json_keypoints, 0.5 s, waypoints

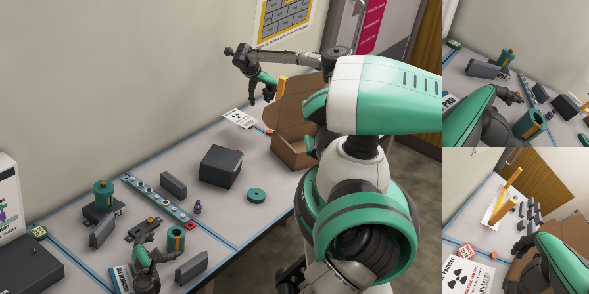R 152 -740 164, -5 8 -100, -81 -59 0, 46, tips 15 16 124, 24 77 125, 6 77 125, -10 40 66, -21 39 60. L 420 -111 54, -54 -78 -30, -82 57 0, 79, tips 15 0 125, 23 -95 126, 6 -94 125, -10 -40 67, -22 -39 60. Base. Camera 345 1024 1220, -3 -81 -58, -100 -3 9
{"right": {"points": [157.9, -748.6, 283.8, 178.2, -720.0, 164.4, 124.9, -759.0, 164.3], "thumb": [15.0, 16.3, 124.4], "index": [23.7, 77.2, 125.4], "middle": [6.5, 77.4, 125.2], "ring": [-10.1, 40.3, 66.3], "little": [-21.4, 38.9, 59.7]}, "left": {"points": [485.2, -16.5, 90.7, 379.2, -82.2, 54.2, 460.9, -138.8, 54.2], "thumb": [15.2, 0.0, 124.9], "index": [23.4, -94.5, 125.7], "middle": [6.2, -94.2, 125.4], "ring": [-9.9, -40.2, 66.5], "little": [-21.6, -39.3, 59.6]}, "base": [0.0, 0.0, 0.000]}

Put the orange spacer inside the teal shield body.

{"right": {"points": [98.4, -794.4, 230.4, 127.3, -773.8, 111.1, 62.9, -788.6, 111.3], "thumb": [15.1, 16.1, 124.4], "index": [23.7, 77.4, 125.4], "middle": [6.4, 77.8, 125.4], "ring": [-10.2, 40.5, 66.7], "little": [-21.1, 38.9, 59.8]}, "left": {"points": [482.7, -19.8, 89.5, 376.5, -85.3, 53.1, 458.7, -142.2, 53.0], "thumb": [15.4, 0.3, 124.8], "index": [23.4, -94.6, 125.7], "middle": [6.2, -95.0, 125.3], "ring": [-9.8, -40.3, 66.9], "little": [-21.5, -39.4, 59.6]}, "base": [0.0, 0.1, 0.000]}
